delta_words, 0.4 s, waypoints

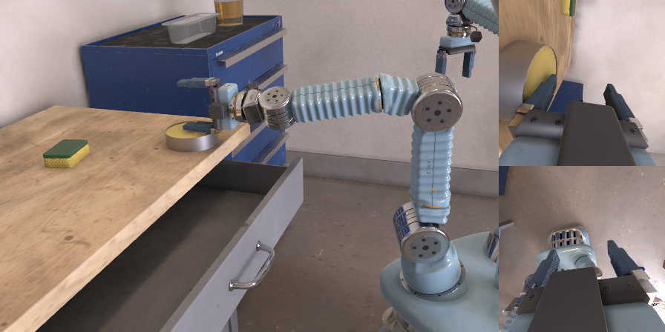R 609 416 1549, 0 100 0, 92 0 39, 94. L -162 341 1134, -93 3 38, -3 -100 1, 92. Camera 435, -2 41 91, 100 5 0

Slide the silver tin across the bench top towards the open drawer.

R right 0 tipaway 0 L right 24 down 1 near 58 tipaway 0 open 2
